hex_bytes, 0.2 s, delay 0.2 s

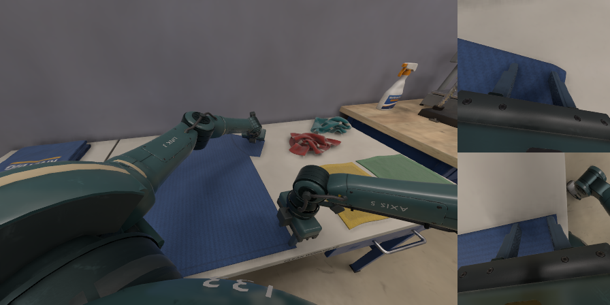R 171 451 213, -1 100 -1, 21 0 -98, 44. L 141 448 717, 19 72 67, 96 0 -28, 53. Base. Head 37 37. Camera 1286, 0 60 80, 100 0 0

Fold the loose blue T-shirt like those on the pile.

8008008008008008009887FD7FD812800800800858800800800800800
